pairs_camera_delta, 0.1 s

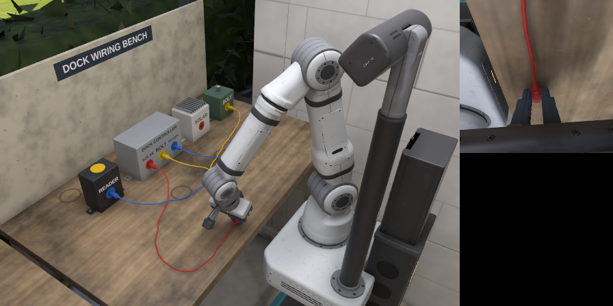R 23 195 1197, 22 53 82, -85 -30 43, 13. Camera 1761, -1 -81 -58

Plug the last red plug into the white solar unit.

position x=-1 y=-40 z=-15 rotation rx=+0.0 ry=-4.9 rz=-3.5 grip=-13
